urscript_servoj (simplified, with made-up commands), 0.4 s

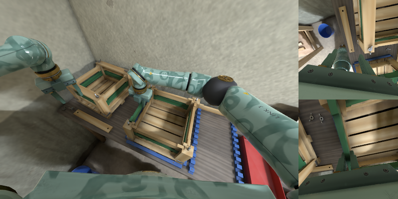R joints 81 -2 -90 71 -135 104 61, 461 65 973, 0 0 -100, -35 -94 0, 12. L joints 93 74 -87 111 127 -112 -65, 409 382 1081, 0 0 -100, 66 -75 0, 66. Torso joints 400. Base. Camera 122 4 1432, 64 3 -77, 5 -100 0
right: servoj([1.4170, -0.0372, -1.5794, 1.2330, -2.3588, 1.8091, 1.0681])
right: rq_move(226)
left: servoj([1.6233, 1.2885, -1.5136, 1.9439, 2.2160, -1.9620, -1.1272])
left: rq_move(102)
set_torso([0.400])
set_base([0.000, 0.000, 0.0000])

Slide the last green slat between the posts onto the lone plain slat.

right: servoj([1.3291, -0.0595, -1.6080, 1.1578, -2.3874, 1.7186, 1.0733])
right: rq_move(254)
set_base([0.000, 0.000, -0.0002])
